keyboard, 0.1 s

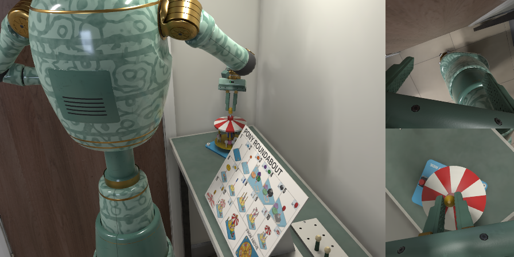R 133 678 1493, -11 90 -41, -96 0 27, 16. L -427 689 1431, 7 98 20, 95 0 -31, 110. Base. Camera 866, -2 46 89, 100 4 0

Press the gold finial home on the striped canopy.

R> x9
